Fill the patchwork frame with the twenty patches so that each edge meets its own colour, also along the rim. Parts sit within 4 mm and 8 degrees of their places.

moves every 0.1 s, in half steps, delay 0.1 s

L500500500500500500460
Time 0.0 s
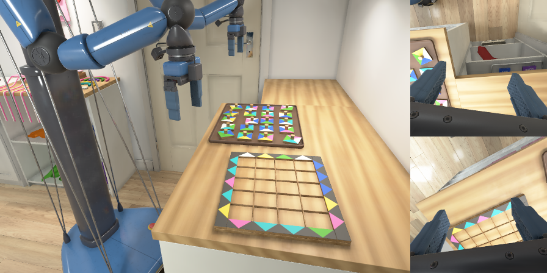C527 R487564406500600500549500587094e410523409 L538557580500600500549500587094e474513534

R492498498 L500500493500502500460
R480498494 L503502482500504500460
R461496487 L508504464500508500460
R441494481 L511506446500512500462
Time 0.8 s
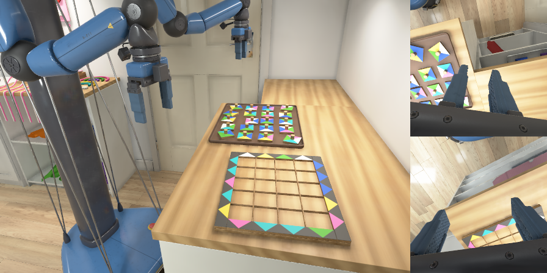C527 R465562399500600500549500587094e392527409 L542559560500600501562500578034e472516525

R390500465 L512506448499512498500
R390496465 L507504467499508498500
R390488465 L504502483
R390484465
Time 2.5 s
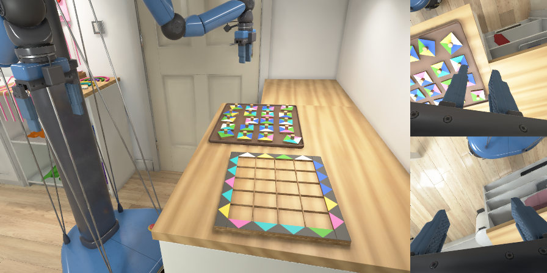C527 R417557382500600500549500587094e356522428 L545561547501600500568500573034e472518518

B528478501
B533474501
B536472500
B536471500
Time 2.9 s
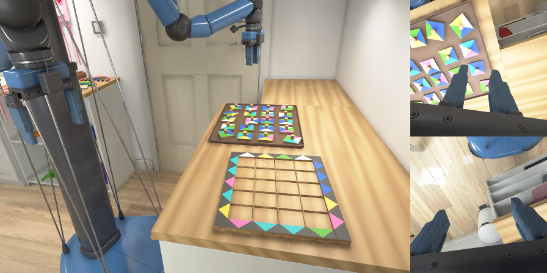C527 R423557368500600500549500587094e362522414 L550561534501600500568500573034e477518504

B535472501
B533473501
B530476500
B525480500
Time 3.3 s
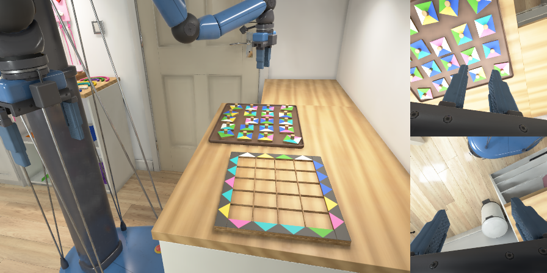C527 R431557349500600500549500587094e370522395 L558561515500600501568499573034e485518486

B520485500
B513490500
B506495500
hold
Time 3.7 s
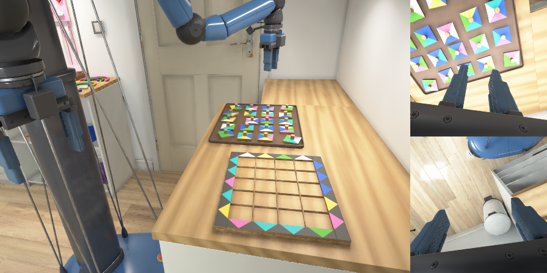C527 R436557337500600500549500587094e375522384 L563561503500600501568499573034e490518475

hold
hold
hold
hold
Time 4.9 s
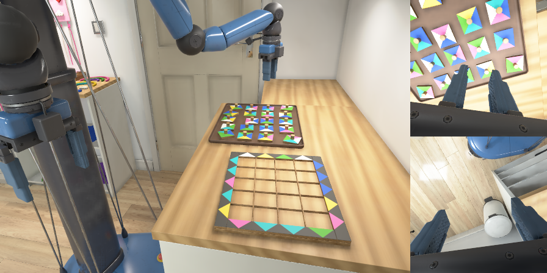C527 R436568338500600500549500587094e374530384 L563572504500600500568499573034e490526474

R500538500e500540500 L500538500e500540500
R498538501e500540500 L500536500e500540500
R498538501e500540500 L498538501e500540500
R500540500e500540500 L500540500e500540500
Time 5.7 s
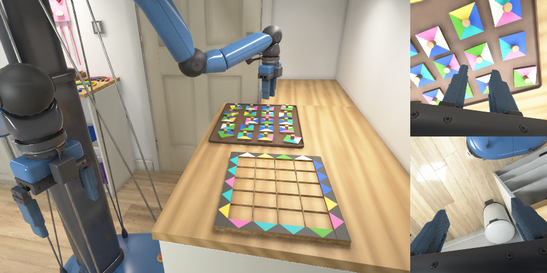C527 R436586338500600500549500587094e374548384 L563590504500600500568499573034e490545474

R500532500e502540499 L500532500e500540500
R500520500e505536497 L500518500e503534501
L500506500
hold
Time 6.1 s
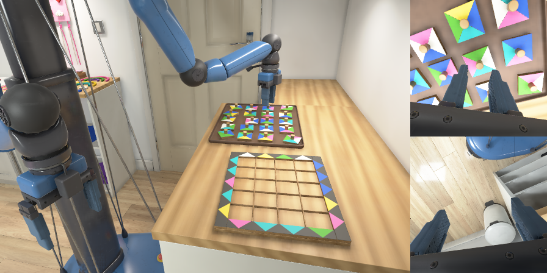C527 R436592338500600500549500587094e375557384 L563596504500600500568499573034e490553474

hold
hold
hold
L501526502
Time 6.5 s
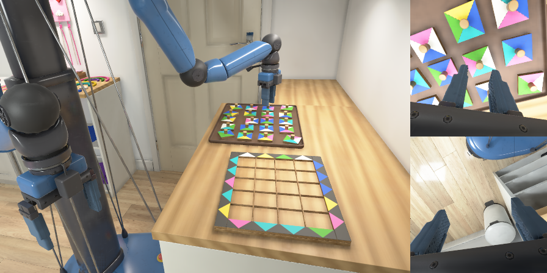C527 R436592338500600500549500587094e375557383 L563596504500600500568499573034e490553474

L504550502
L501548502
L500534500
L500522500
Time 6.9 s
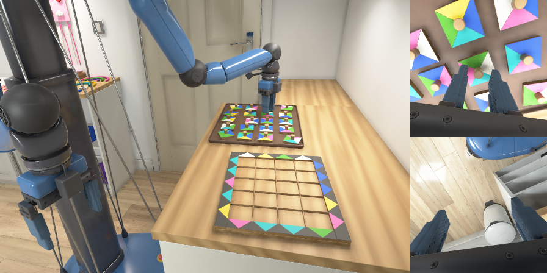C527 R436592338500600500549500587094e375557383 L563605504500600500568500573034e489554474

L500514500500500500473
hold
hold
hold
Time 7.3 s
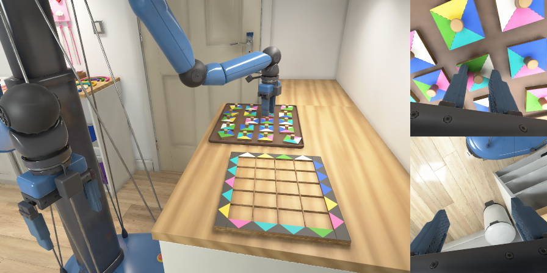C527 R436592338500600500549500587094e375557383 L563607504500600500568500573028e489554474

L500502500
hold
L500498500
L500482500
L499462498
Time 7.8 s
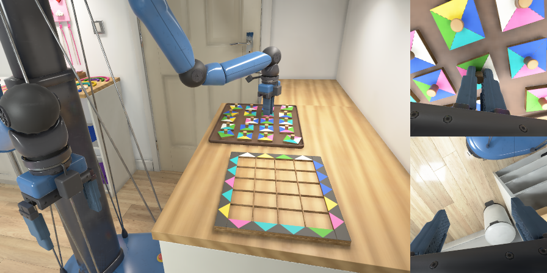C527 R436592338500600500549500587094e375557383 L563607504500600500568500573012e489554474

L500458488500496500500
L498464475500492500500
L496474453500486500500
L497486431500480500500
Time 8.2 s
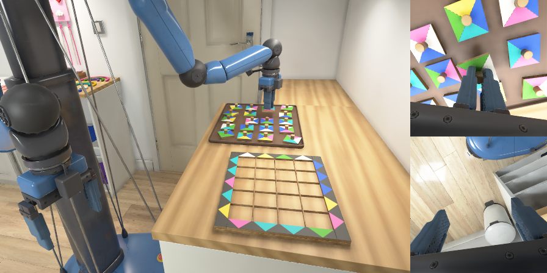C527 R436592338500600500549500587094e375557383 L563599502501600500566499575012e489554473

L498494411500474500500
L498498395500470500500
L494500386498468501500
L493500381498466501500
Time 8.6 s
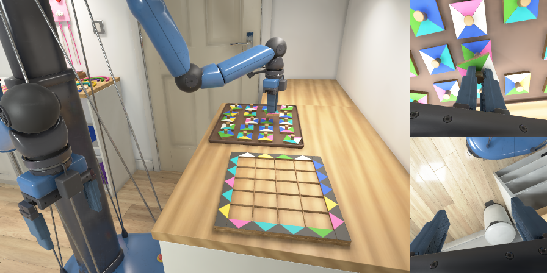C527 R436592338500600500549500587094e375557383 L562597483501600501550499587012e486556466

L495500380498464501500
L494500378498464501500
L494500378499464498500
L495500380499464498500
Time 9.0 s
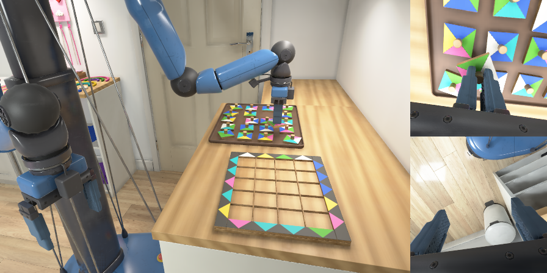C527 R436592338500600500549500587094e375557383 L561597456500600501525499597012e484557458

L497500379498464501500
L497498379498464501500
L497500379500464500500
L496500377499464498500
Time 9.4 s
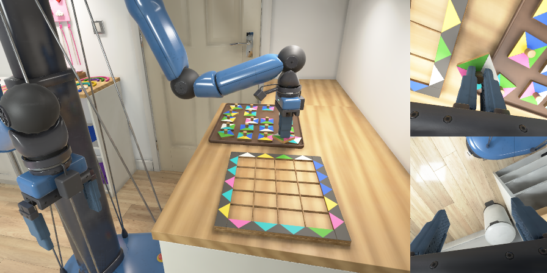C527 R436592338500600500549500587094e375557383 L560597429500600501497499600012e485556450

L497498379497464499500
L495498380498464501500
L497498379498464501500
L497500379499464498500
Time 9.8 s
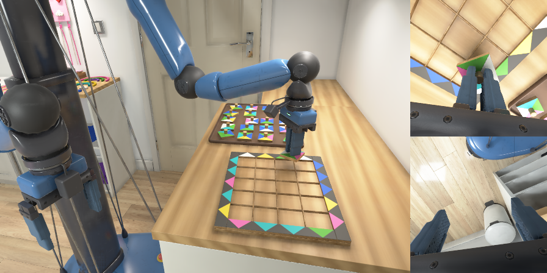C527 R436592338500600500549500587094e375557383 L559597401500600501470499595012e490552438

L496500377499464498500
L495498380497464499500
L497498386497466499500
L497500398500470500500
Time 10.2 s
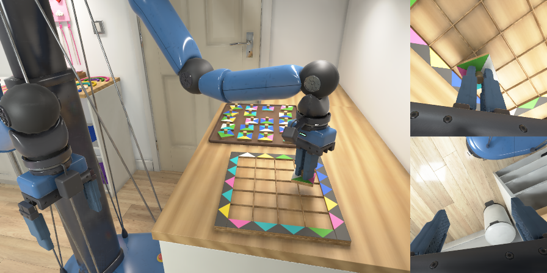C527 R436592338500600500549500587094e375557383 L557597374500600501445499583012e496544424

L499502416500476500500
L500508436497480499500
L500524460497486499500
L501534476500492500500
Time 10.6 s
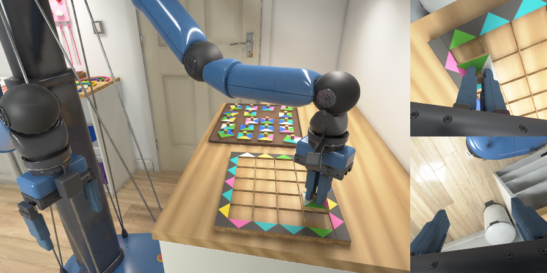C527 R436592338500600500549500587094e375557383 L557599355499600501430499571012e501532411

L501522490
hold
hold
hold
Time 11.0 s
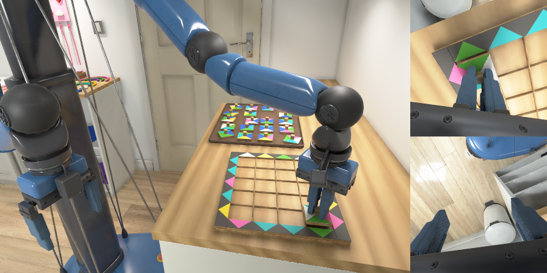C527 R436592338500600500549500587094e375557383 L557603352499600501427499569012e502527407

L500500500
hold
L502504499
L503510501
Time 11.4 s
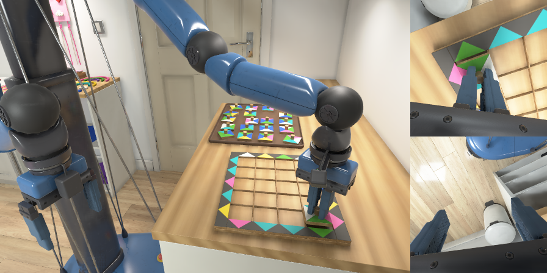C527 R436592338500600500549500587094e375557383 L557604352499600501427499569012e503527407

L503512501
L502506499
L503504498499498498500
L502508499
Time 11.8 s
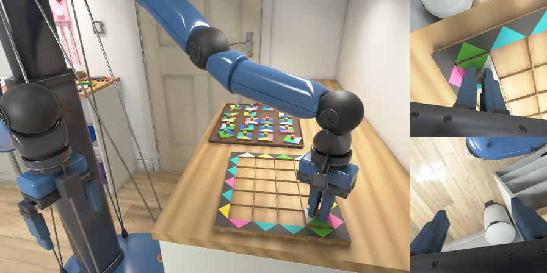C527 R436592338500600500549500587094e375557383 L557605352500600501427499568012e504525406

L500508500500500500500
L500504500
L500504500500500500521
hold
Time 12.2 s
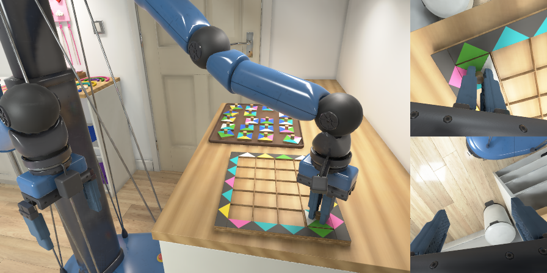C527 R436592338500600500549500587094e375557383 L557606351500600500427500568012e504525406

hold
hold
hold
hold
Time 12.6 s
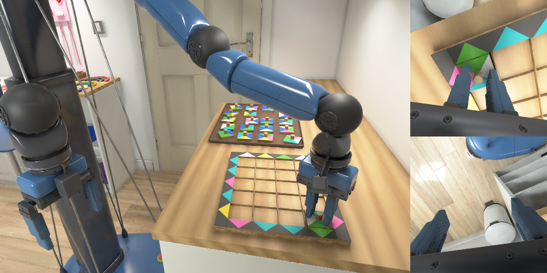C527 R436592338500600500549500587094e375557383 L557606351500600500427500568033e504525406

hold
hold
L498494501
L498478501
L500466507
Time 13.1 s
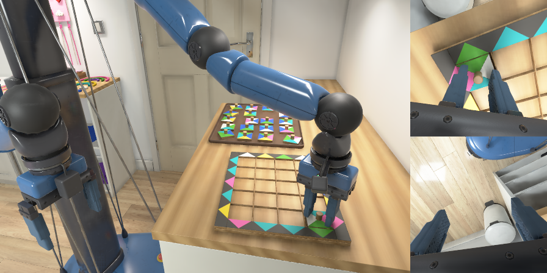C527 R436592338500600500549500587094e375557383 L557606351500600500427500568033e504525406

L500464519500504500500
L498472539500508500500
L495482560500510500500
L494492584501512502500
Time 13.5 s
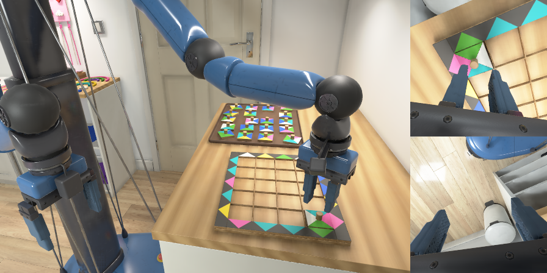C527 R436592338500600500549500587094e375557383 L557599356500600500429500570033e501533412

L495498605501516502500
L495502619500520500500
L495502626500522500500
L494500629501522502500
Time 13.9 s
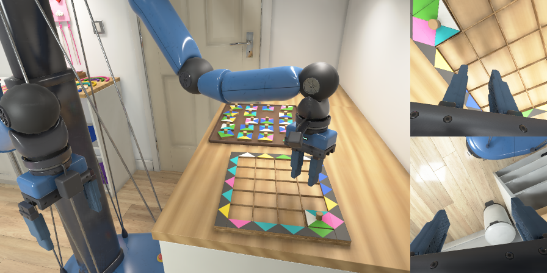C527 R436592338500600500549500587094e375557383 L556598378500600500438500578033e493546427

L494500629501522502500
L493502627502522499500
L494502629502520499500
L494500629501520502500
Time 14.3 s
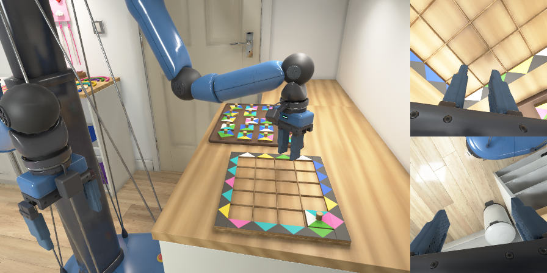C527 R436592338500600500549500587094e375557383 L555598406500600500452500588033e485555442

L494500629501522502500
L494502629502522499500
L494502629502522499500
L494500629503522501500
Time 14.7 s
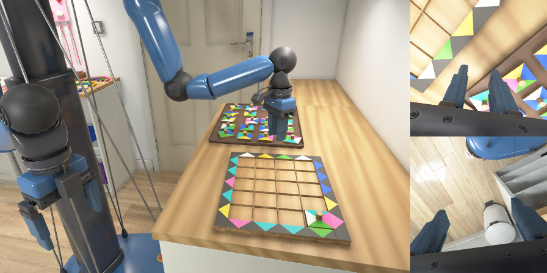C527 R436592338500600500549500587094e375557383 L554598435500600500466500594033e478559453

L495500631503522501500
L495502631500522500500
L494502629500520500500
L496500628503520501500
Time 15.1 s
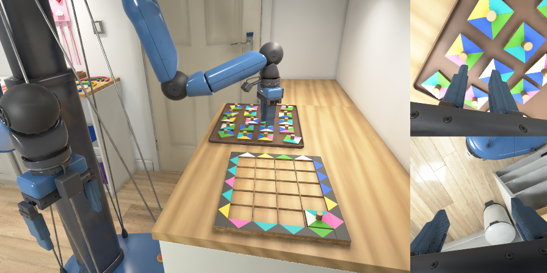C527 R436592338500600500549500587094e375557383 L552598463500600500483500598033e475560460

L497500630503522501500
L495500631502522499500
L495500631502522499500
L496500625502520499500
